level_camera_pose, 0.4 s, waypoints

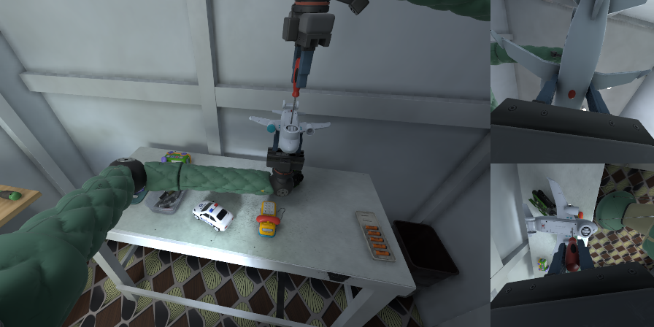R 121 139 465, 0 100 1, 15 1 -99, 22. L 123 288 487, 0 -100 0, -99 0 16, 51. Base. Head 9 39. Camera 685, 0 64 77, 100 0 0
R530535366500600501515501401022 L531572372500400500401500516051 B500500500 E500500

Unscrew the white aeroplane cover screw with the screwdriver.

R530535366500600502432501427000 L531572372500400500401500516041
